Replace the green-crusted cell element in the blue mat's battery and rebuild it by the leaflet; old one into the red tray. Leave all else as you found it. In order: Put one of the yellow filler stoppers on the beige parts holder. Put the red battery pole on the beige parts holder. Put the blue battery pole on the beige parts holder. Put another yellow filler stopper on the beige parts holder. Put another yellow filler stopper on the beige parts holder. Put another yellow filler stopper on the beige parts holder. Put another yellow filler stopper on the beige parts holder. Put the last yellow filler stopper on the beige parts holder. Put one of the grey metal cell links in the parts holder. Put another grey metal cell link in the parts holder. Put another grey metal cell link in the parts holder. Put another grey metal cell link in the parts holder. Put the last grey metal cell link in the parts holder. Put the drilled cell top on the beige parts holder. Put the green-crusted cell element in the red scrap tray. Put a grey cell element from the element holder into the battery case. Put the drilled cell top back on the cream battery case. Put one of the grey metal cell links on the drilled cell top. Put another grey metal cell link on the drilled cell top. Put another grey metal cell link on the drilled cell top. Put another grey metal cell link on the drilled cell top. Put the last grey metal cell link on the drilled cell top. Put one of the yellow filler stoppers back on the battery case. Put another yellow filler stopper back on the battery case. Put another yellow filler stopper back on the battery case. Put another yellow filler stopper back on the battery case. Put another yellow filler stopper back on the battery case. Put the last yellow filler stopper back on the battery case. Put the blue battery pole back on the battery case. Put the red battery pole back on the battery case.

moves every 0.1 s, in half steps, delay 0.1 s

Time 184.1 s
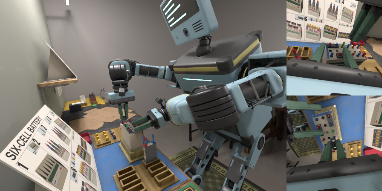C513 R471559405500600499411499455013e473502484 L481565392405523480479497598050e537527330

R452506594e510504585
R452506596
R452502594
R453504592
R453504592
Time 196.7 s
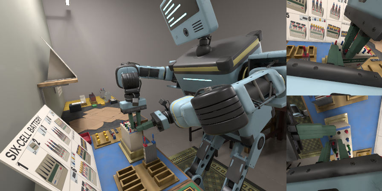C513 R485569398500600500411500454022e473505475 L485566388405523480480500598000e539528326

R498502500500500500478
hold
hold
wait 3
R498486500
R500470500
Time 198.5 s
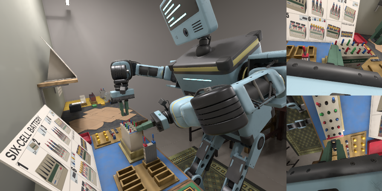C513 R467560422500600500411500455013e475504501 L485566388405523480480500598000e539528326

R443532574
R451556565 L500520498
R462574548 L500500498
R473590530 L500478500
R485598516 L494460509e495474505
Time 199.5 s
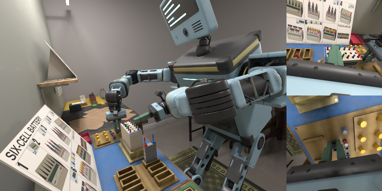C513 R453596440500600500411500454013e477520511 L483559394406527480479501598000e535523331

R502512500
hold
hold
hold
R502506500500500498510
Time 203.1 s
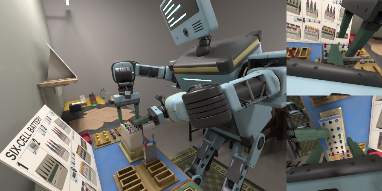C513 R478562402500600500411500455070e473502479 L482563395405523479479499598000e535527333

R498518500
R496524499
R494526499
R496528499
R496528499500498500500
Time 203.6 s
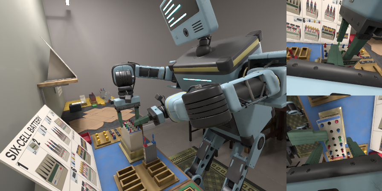C513 R477568402500600500411500455070e473505479 L482563395405523479479499598000e535527333

R496520499
R498510500
R498504500
hold
hold
R498502500500500500460
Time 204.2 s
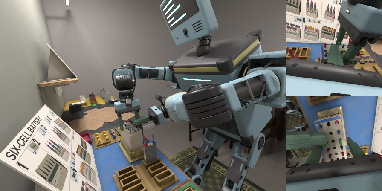C513 R477571402500600500411500454070e473507479 L482563395405523479479499598000e535527333

R498500500500500500460
R498500500500500500460
R496500499500500500490
R496498499500500500490
R496492499500500500490
R496486499
R496480499
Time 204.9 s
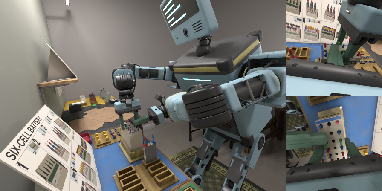C513 R477571402500600500411500454059e473507479 L482563395405523479479499598000e535527333

R496482499
hold
hold
R498502500
hold
L502510500
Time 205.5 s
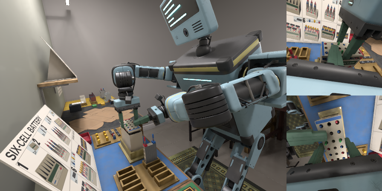C513 R477568402500600500411500454059e473505479 L482563395405523479479499598000e535527333

L502484500e501482496
R498494500 L500458500e501466494
R500482500 L500438500e503464492
R499468504 L502452500e503474494
R498456510 L500478500e500486498
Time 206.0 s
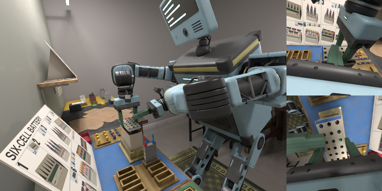C513 R477565402500600500411500454059e473505479 L482554395406526480479500598000e535522332

R492462537
R482478574e506488578 L500500500
R476494599e508500599
R472500607e513510604
R472504607e520514603
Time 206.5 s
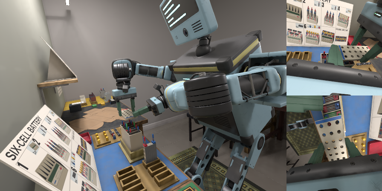C513 R472558419500600500411499454059e474501494 L482552395406526480479500598000e535520332

R475506605500502498500e526518600
R475516601e531520594
R476538595e531530582
R479560578e528534567
R485586556e521538546
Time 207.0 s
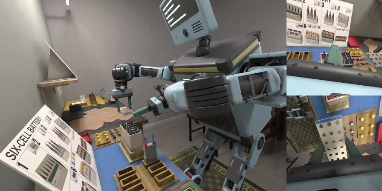C513 R465564446500600499411500455059e482507520 L482552395406526480479500598000e535520332

R490600535e509540522 L498510500
R495608517e499538504 L498522500
R497598506 L500530500
R498580500500500502500 L500530500
R500558500 L500524500
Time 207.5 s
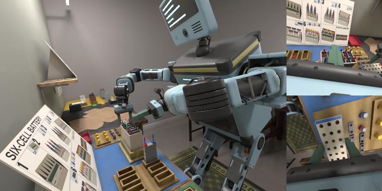C513 R463590452501600500411500454059e484517526 L482557395406526480479500598000e535522332

R500534500
R500516500 L502502500
hold
hold
hold
R502508500500500500510
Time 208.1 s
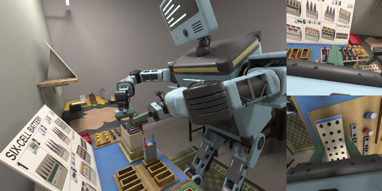C513 R463596452500600500411500454059e483520525 L482559396406526480479500598000e535525332

R502508500500500500507
hold
R498500500
R500482500 L500508500
R500454500 L500520498e499504504
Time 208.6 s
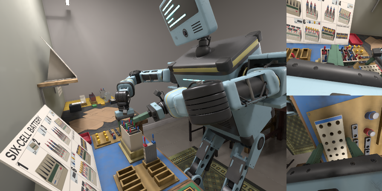C513 R464597452500600500411500454066e483520525 L482559396406526480479500598000e535525332

R500424498 L502526498
R503404494 L502522500
R507398483e499460494 L500518500
R509400467e491454480 L500522500
R513416447 L500524500
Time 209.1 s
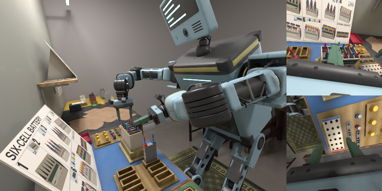C513 R464577451500600500411499454066e484513526 L482563395405525479479500598000e535527333

R517438424
R521462406
R522484400
R523496396e473484404
R525500395e480480401
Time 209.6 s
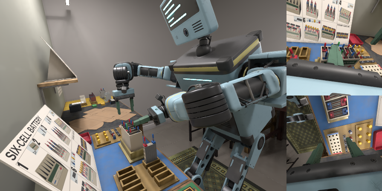C513 R470562430500600500411500454066e477505508 L482563396405523479479499598000e535527333

R525502397
R525504395
R520518412
R512536441
R503544470
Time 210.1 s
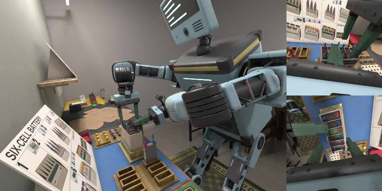C513 R478563403500600500411500454066e473503481 L482563396405523479479499598000e535527334

R500534490
R498520498
L500524498
hold
hold
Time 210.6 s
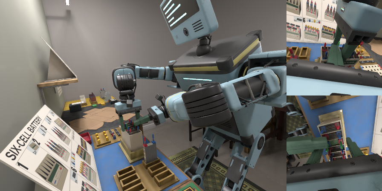C513 R479571399500600500411500454066e473507477 L482563396405523479479499598000e535527333

R496500499500500500460
R496500499500500500460
R498500500500500500460
R498502500500500500460
R498502500500500500490
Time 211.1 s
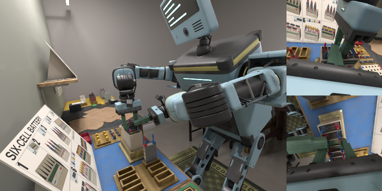C513 R479570399500600500411500454043e473507477 L482563396405523480479499598000e535527333

R498502500500500500490
R496498499500500500490
R496494499
R498484500
R498474500
R498476500
hold
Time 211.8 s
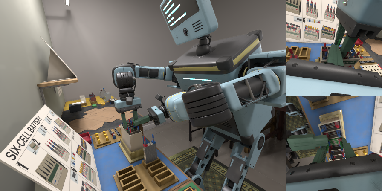C513 R479568399500600500411500454043e473506477 L482563396405523480479499598000e535527333

R498490500
hold
hold
R498466500e504476501
R498432500e508462501 Le500506500
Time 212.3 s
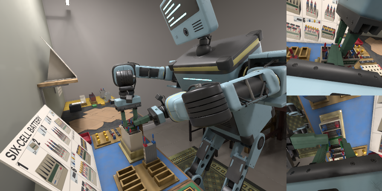C513 R479566399500600500411500454043e473505477 L482563396405523480479499598000e535527333

R498402500e512452504
R498394502e514450500
R492388509e515450507
R482402523498502500500e513460522
R461440550489518502500e505484566 L500524500
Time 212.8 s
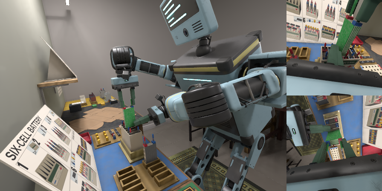C513 R477540401500600499411499455043e476494478 L482563395405523480479499598000e535527333

R443490576481534505500e501512606 L500520500
R433510588477542506500e508524627 L500496500
R433510588475544506500e517526622 L501468494
R437508587477544506500e524532615 L501442468
R439508587476544508500e531534608 L506440440
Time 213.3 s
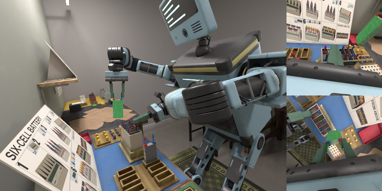C513 R460537424490597480401488492043e480497510 L482556393406526480479500598000e536522330

R436512585476544508500e536538601 L507454422501500492500
R431514578477542506500e537536585 L506464416504500488500
R420526566477542506500e532538566 L510472413504500487500
R413532551474544508500e525532547 L517474410502500486500
R409542526476544508500 L525476411502500486500
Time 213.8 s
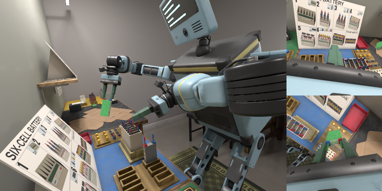C513 R439543443472590465408485535043e488507531 L485547370409536480479500598000e554512308

R407548501476544508500 L531476412504498487500
R410554477476544508500 L534482414505498485500e597482439
R415554464474544508500 L538482417502500486500e602478448
R418556458474544508500 L542482418502500486500e609484453
R418554456474542508500 L544482418502500486500e612488461
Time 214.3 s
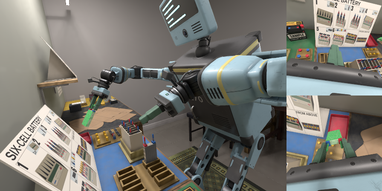C513 R418556439453580462428491569043e485513528 L494541349414546481479500598000e575507294

R418556454478538509500 L544486418504500487500
R420554455483532507500 L543486420504500487500
R431548460489520504500 L545484420502500486500
R448534469 L546484418502500486500
R473518481 L546484418502498486500
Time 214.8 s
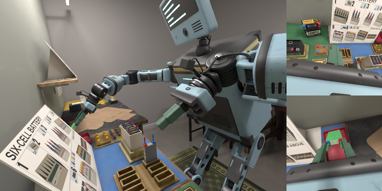C513 R397570429439571465450500587043e477519512 L506537327420558483479500598000e605507287

L546482418502498486500
R501498496 L543484420502500486500
L543484422502500486500
R500498498498500502500 L538488431502500488500
R500498498 L529490448502500490500
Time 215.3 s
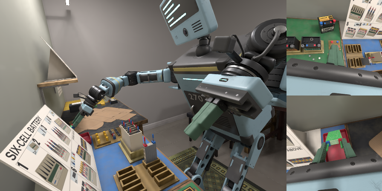C513 R395572427439571465450500587043e475521508 L518533305429568484478500598000e626512287

L517494472
L506498491
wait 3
L500500500
R502496500
L502500500
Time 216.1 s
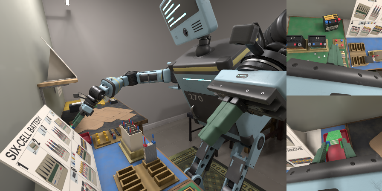C513 R395572427439571465450500587043e475521508 L521532300431571485478500598000e630513288

R502498500
hold
hold
R502520502
R504542503
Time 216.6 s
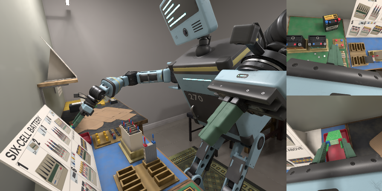C513 R395572427439571465450500587043e475521508 L521532300431571484478500598000e630513288

R502544502
R500528500e499506496
R500512500
hold
hold
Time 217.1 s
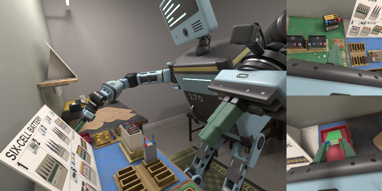C513 R396580427439571464450500587043e475524507 L521532300431571484478500598000e630513288

hold
R508506503502500500508
R513516508502500498500
R516530511503500494500
R518538511503500492500
R518542511505500493500
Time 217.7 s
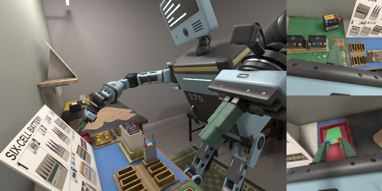C513 R398583428440572465450500587044e476525509 L521532300431571485478500598000e630513288

R516542511505500493500
R511542508505500493500
R507542505505500493500
R504534503505500495500
R504526501503500494500
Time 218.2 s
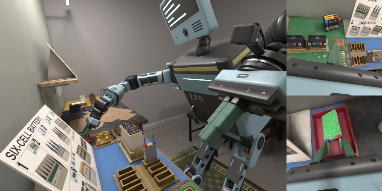C513 R402594431445577468450500587042e476529508 L521532300431571484478500598000e630513288

R502514500501500496508
hold
hold
R500504500502500500500
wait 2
R500504500502500500513
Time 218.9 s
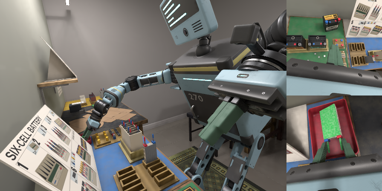C513 R402598431447579469450500587042e476530507 L521532300431571484478500598000e630513288

hold
R500502500500500500500
L500498500
R509486506
R526462512e507474532
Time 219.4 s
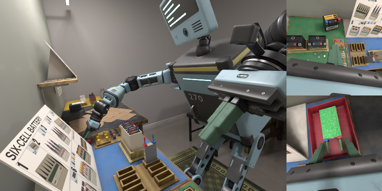C513 R402598431447579469450500587055e476530507 L521532300431571485478500598000e630513288

R543438519e514464549
R561428524e523464560
R571422522502492498500
R576426518511478496500
R579424515515468494500
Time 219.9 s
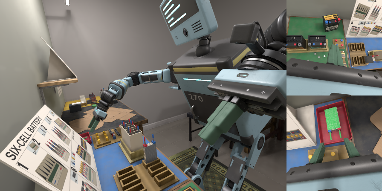C513 R415583436447579469448499586055e480522520 L521532300431571485478500598000e630513288

R581426511517462493500
R583430503519460493500
R587436490519458493500e509466510
R590448470519458493500e497466491
R591462452519460493500e483470469
